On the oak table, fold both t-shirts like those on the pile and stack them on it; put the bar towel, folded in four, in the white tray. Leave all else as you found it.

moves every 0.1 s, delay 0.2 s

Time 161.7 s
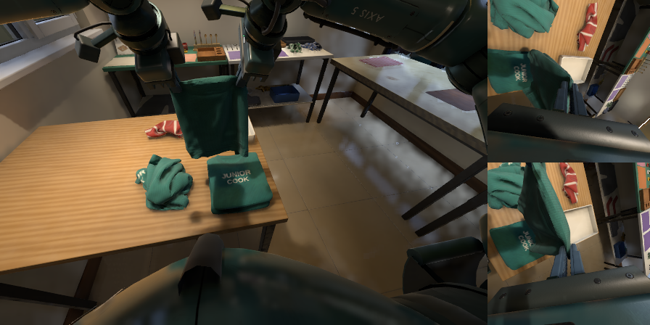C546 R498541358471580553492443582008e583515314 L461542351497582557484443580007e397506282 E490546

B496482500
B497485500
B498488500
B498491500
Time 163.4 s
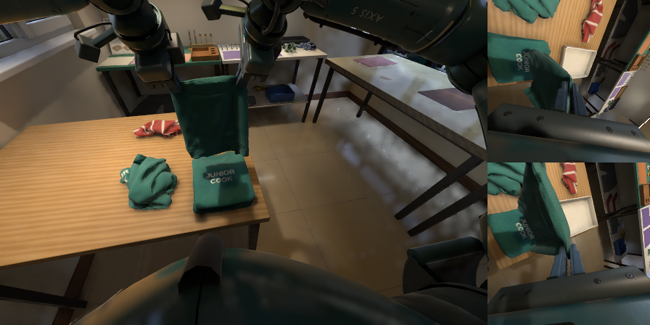C546 R498541358471580553492443582008e584515314 L461542351497582558484443580007e399506282 E490546

R494502522500499500500 L494502521
R492503526500498500500 L493503526500499500500
R492504527 L492504526
R493505526501499500500 L493505524500498500500
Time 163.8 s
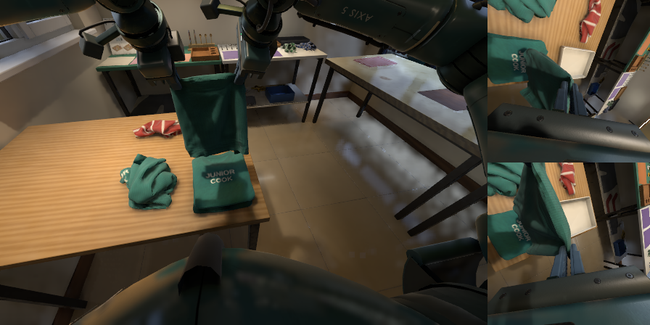C546 R496541364471580552492443582008e582516315 L459542357496582557484443580007e400507283 E490546

R494506523501498500500 L494506522
R495507521 L495506520501499500500
R496509518 L495509518
R496512517 L496512516e505504505
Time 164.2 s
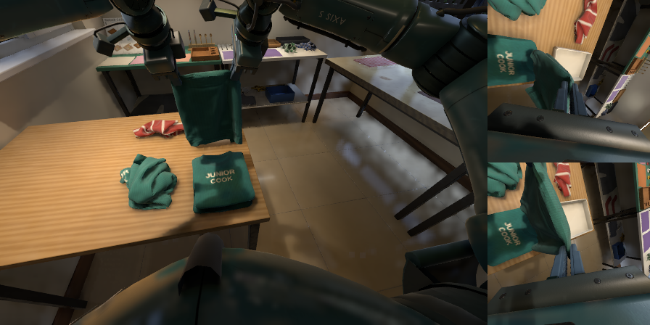C546 R493543375470580552490443582008e576518318 L456544367495582557482443580007e404510287 E490546

R497518516 L497518516500499499500
R497524515 L497524515
R498527512 L497527513
R498525508500499500500 L498525509
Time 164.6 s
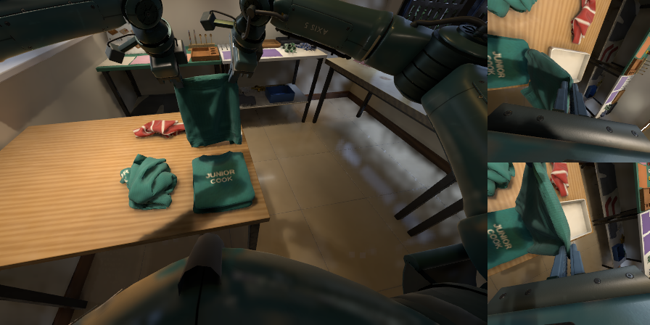C546 R491549383470580552490443582008e572521319 L454550375495582557481443580007e406513290 E490546

R500519499 L500518499
R502513490 L502512490
R504508481 L504509480
R506508475 L505509475
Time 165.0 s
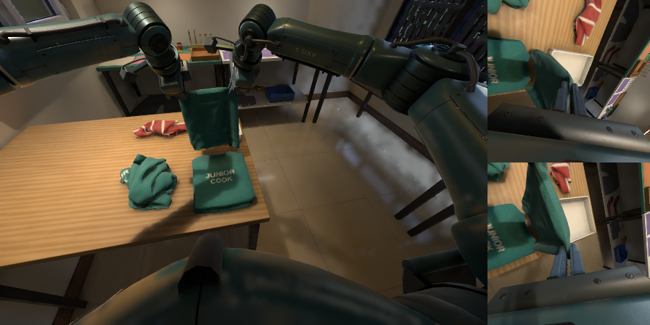C546 R491560386469580551489443582008e571527320 L454561378495582557481443580007e406519291 E490546

R505511475 L505510475e489497492
R505513478 L504513477
R504516480 L503516479
R504517480 L503517481
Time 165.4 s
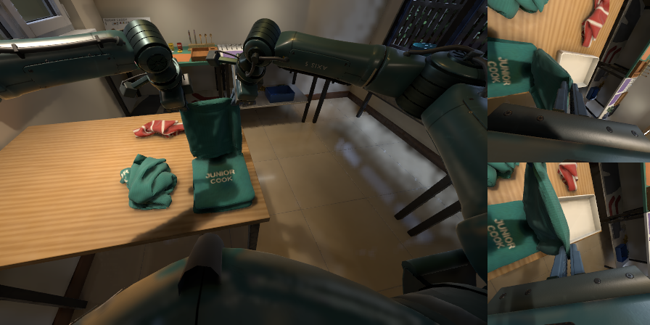C546 R493564377469580552489443581008e578528319 L456565369495582557481443580007e402519289 E490546

R504518480 L504518481
R504518480e509504497 L504519480
R504518481e508503497 L504518480
R504517481 L503517481
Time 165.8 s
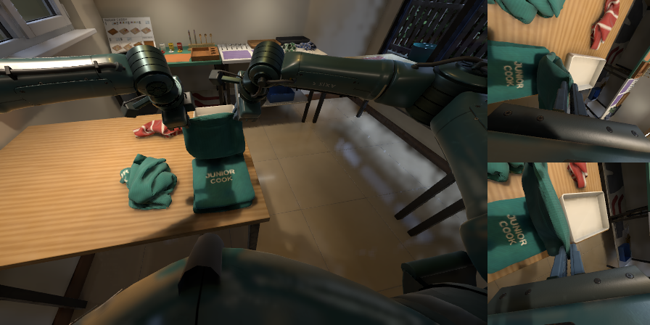C546 R494571368469580552489443582008e583531318 L457572360495582557481443580007e398521287 E490546

R504517481 L503518481
R504517481 L504517481
R504517481 L505517480
R504517481 L504517480
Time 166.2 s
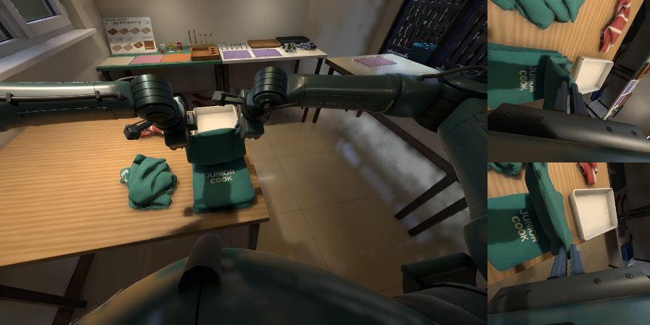C546 R496579359469580551489443582008e586533316 L459580351495582557481443580007e396524286 E490546

R504518480 L503518481
R504518481 L504518482e500505501
R504517481 L504518481
R504518481 L504517481
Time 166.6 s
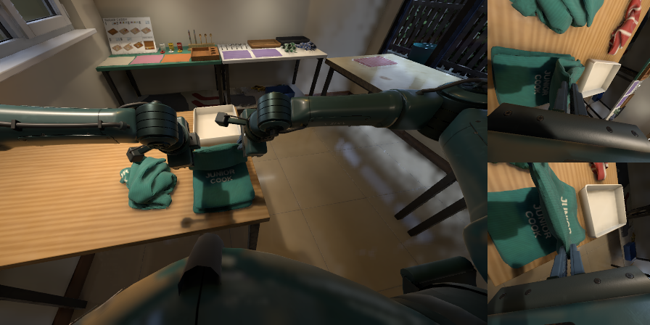C546 R498586350469580551489443582008e589537315 L461587343495582557481443580007e395527286 E490546

R504518481 L504518481
R504518482 L504518481
R504518481 L504518482
R504518482 L503518482
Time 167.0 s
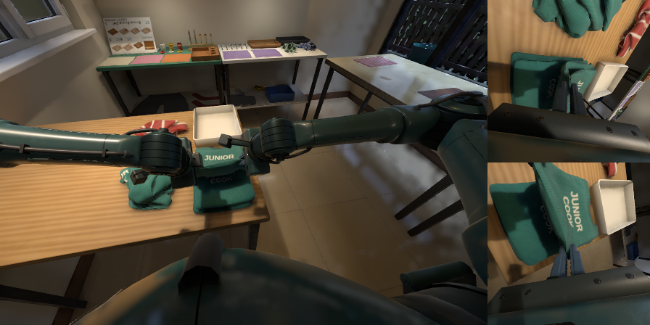C546 R500594342469580551489443582008e591542314 L463596334495582557481443580007e395531286 E490546

R503515486 L502514485
R502510490e501505499 L502510490
R501505494 L501506495
hold
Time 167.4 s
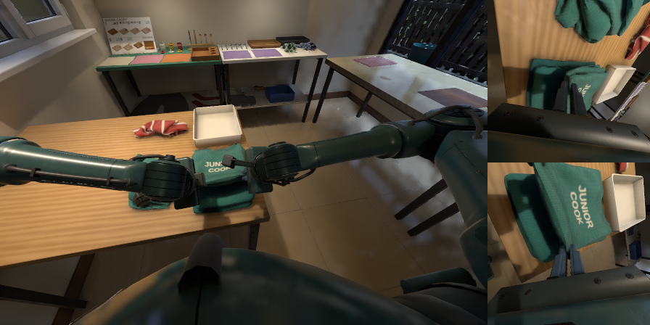C546 R501602335469580552489443582008e592547313 L464603327495582557481443580007e396536287 E490546

hold
hold
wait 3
R500502498 L500502498
R500504495 L500504495
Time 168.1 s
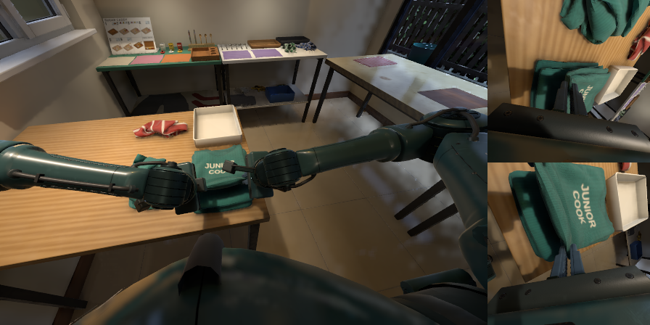C546 R502603333469580551489444582008e592547313 L465604325495582557481443580007e396537287 E490546

R501507492 L500507492
R501509491 L501509491
R501510490 L501510490
R501510490 L501510490
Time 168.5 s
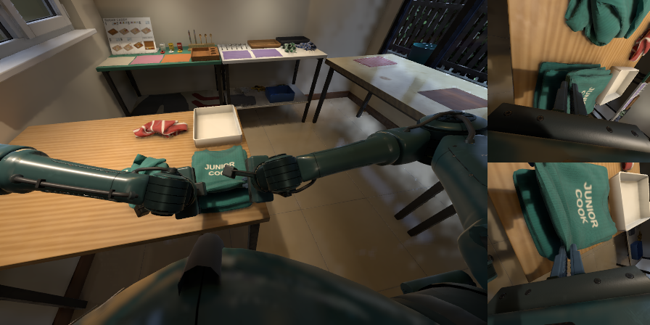C546 R502606331469580551489443582008e591549313 L465607323495582557481443580007e396538287 E490546

R501510490 L501510490e504505502
R502511491 L501511491
R502509493 L501509493
R501507494e499503500 L501506495
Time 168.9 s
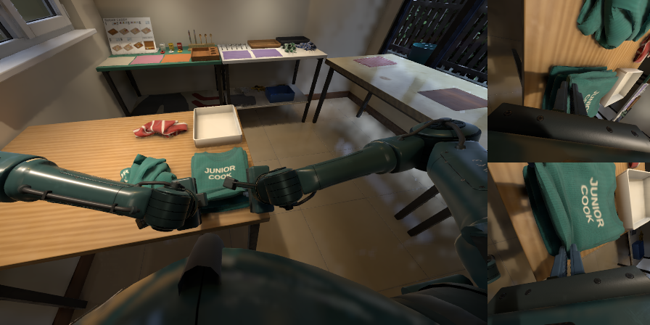C546 R502610327469580552489443582008e591552313 L465611319495582557481443580007e397541288 E490546

Re499500501 L500504497
L500503498
hold
hold
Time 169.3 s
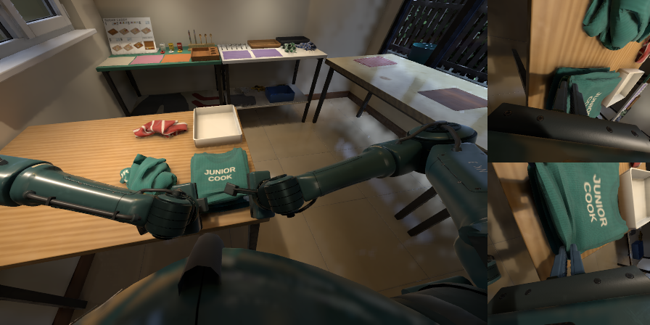C546 R502612325469579552490443581008e591554312 L465613317495581558481442579007e398543288 E490546

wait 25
R501502499499500499508
R501502499499500500512 L500501499499500500512
R500500500 L500500499
R500498501500500500506 L500499500499500500512
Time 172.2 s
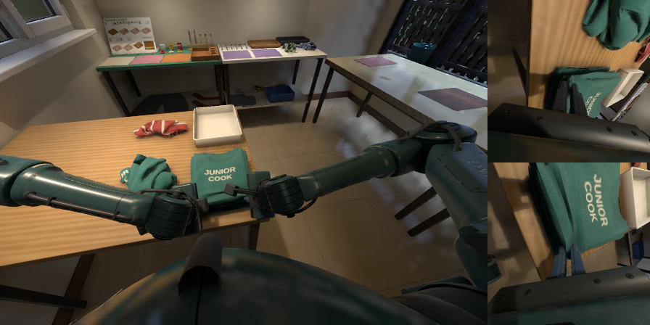C546 R503612325469580552489443581015e591554312 L465613317495581558481442579009e398543288 E490546

L500498500
R500498500 L500498499
R502493496 L500494496
R504488492 L500488492
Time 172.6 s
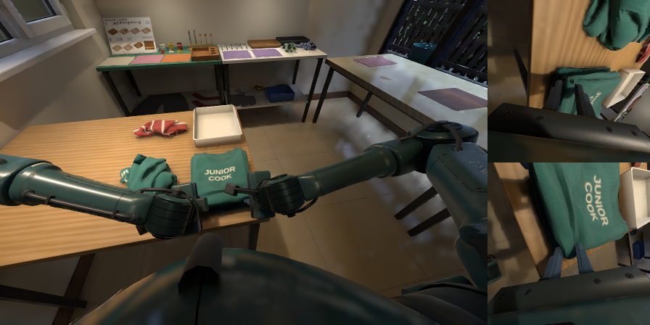C546 R503611325469580552489443582026e591553312 L466612317495582557481443580026e398543288 E490546

R507483492497500498500 L500482490497500499500
R510479494493500496503 L498480491493500499503
R513479496489500495500 L493480493489501498500
R515479498488499494504 L490481493486500496505
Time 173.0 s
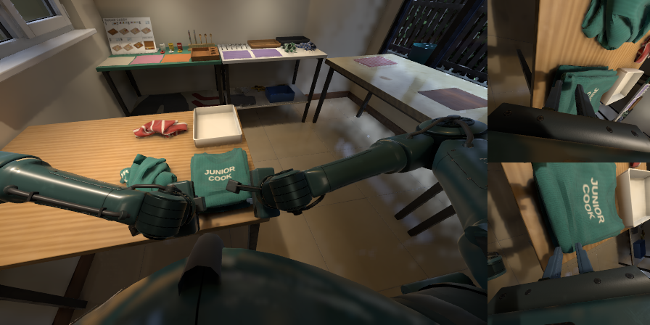C546 R505605322471582549488446583026e592551312 L465606313496584554481446582026e396540288 E490546

R516480500491496493500e513476495 L487482495488497496500
R516483503493493494505e513478492 L485483498491494497505e486484485
R516484506495492494500 L482484502492492498500
R516484509496492494505 L479485505493491499505
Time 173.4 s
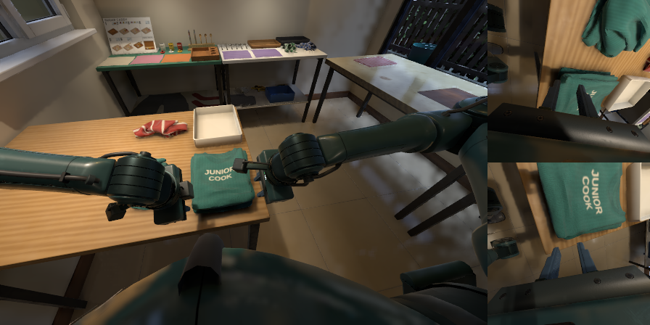C546 R512596321477591535480460590037e597541310 L461598311499592539476462589036e389533281 E490546

R516486511496491494500 L476486507493491498500
R517487514496491494505 L474486509493491498505
R517488517496491494500 L472488511492491498500
R516489518496492494500 L471489513493491498503
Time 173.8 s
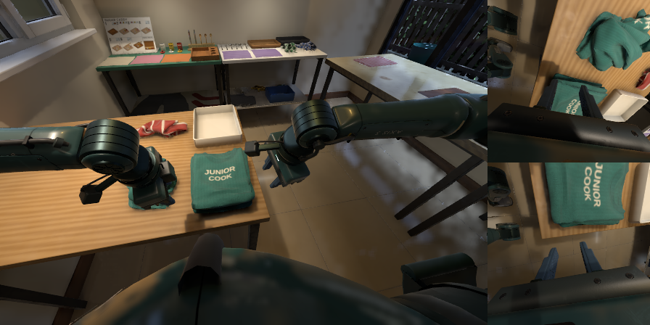C546 R519590325481595526465468588047e603534307 L451591313498596528463473589046e383528274 E490546

R514492516497493495500 L474492512494493499500
R510495512498495497500 L481495509496495500500
R506498507 L490498505498497500500
R502500502500500499503
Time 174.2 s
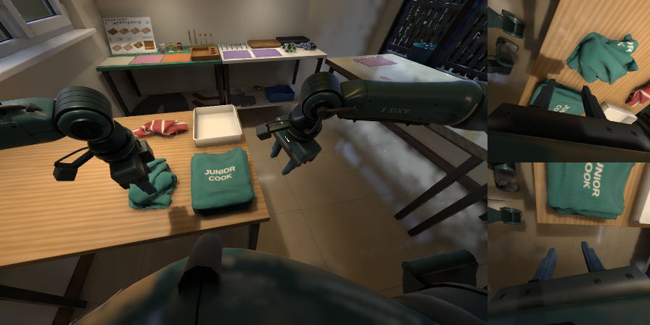C546 R525585332486597519453476585048e605531304 L439587318497598518452483586050e379527268 E490546

L500500500
R499501500500500500500
hold
R500500500
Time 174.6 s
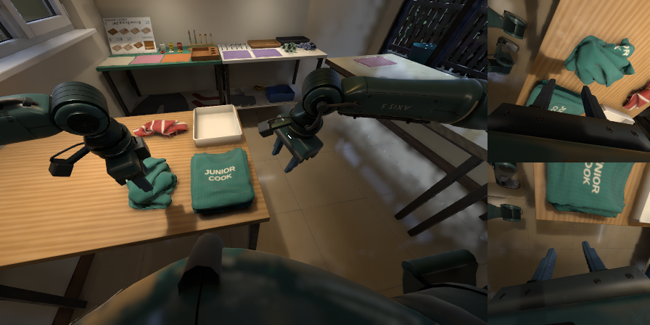C546 R526585333486597519452477585051e606531304 L438587319497599517451484585050e378527267 E490546

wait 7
B501503500
B502508500
B504512500
B505516500
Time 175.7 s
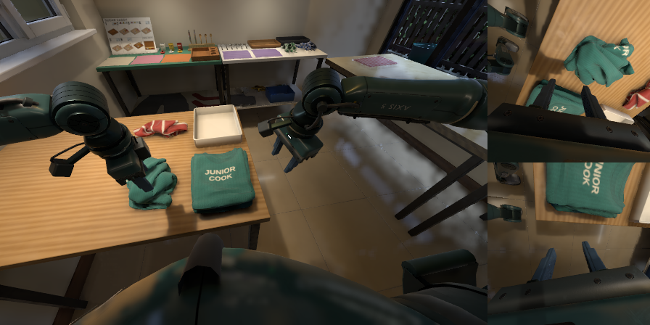C546 R526585333486597519452477585051e606531304 L438586319497599517451484585050e378527267 E490546

B506520500
B507523500
B509526500
L500500500 B510528500
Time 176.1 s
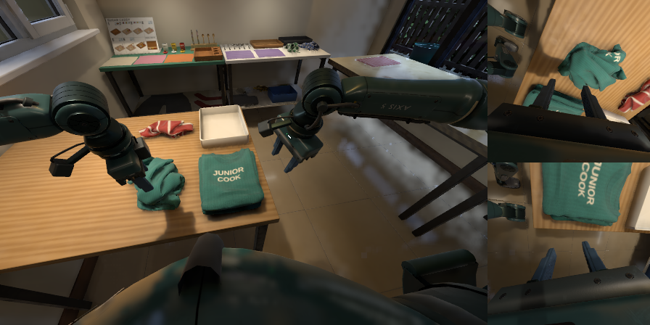C546 R526585333486597519452477585051e607531304 L438587319497599517451484585050e379527267 E490546

B510531500
B510533500
B511535500
B512536500
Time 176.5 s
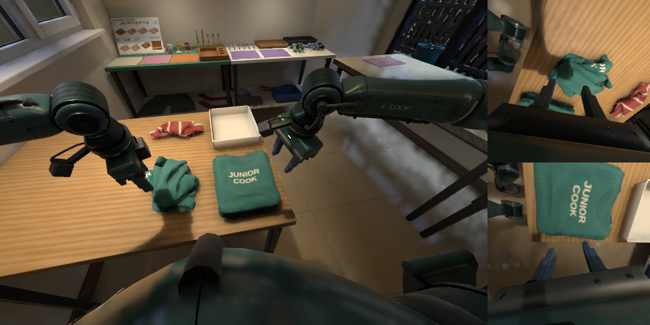C546 R526585333486597519452477585051e607531304 L438586319497599517451484585050e380527267 E490546

B512537499
B512538499
B512538500
B512537500
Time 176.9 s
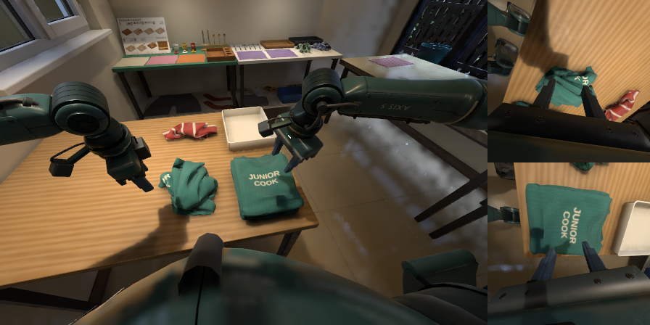C546 R526585333486597519452477585051e608531304 L438587319497599517451484585050e380527267 E490546

B512536500
B512535500
B511534500
B510532500
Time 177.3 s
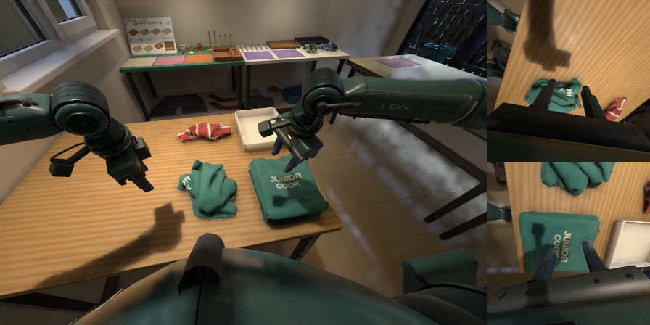C546 R526585333486597519452477585051e608531304 L438586319497599517451484585050e380527267 E490546

B509529500
B508526500
B507523500
B507520500
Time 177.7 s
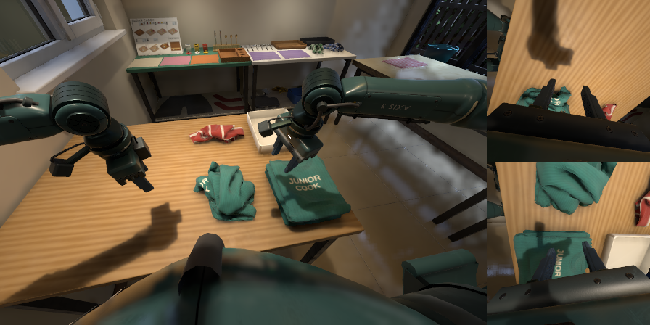C546 R526585333486597519452477585051e607531304 L438587319497599517451484585050e380527267 E490546

B506516500
B504512500
B502509500
B501505500
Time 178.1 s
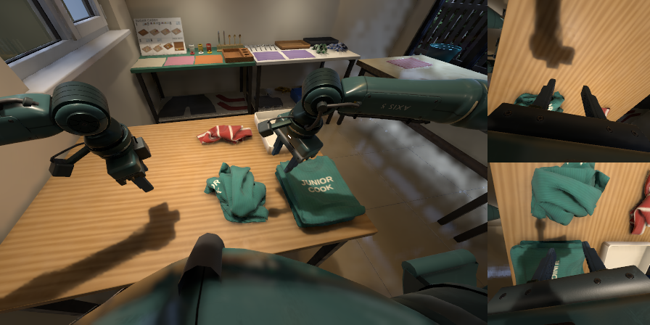C546 R526585333486597519452477585051e606531304 L438587319497599517451484585050e379527267 E490546

hold
hold
hold
hold
